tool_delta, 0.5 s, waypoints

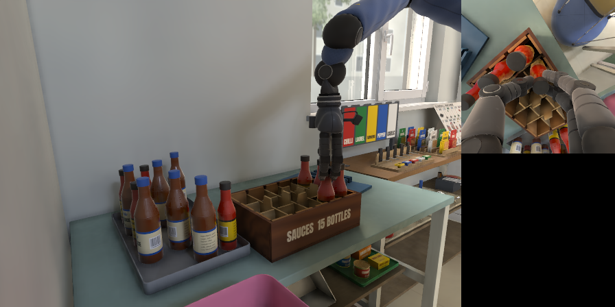R 256 218 732, -1 100 -2, -16 -2 -99, 13, tips 0 -18 175, 15 17 177, -15 19 177. Base. Camera 387, -1 21 98, 100 4 0

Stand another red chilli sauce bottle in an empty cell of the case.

R500500502500500500506t500496500i500504500m500504500 B500500500
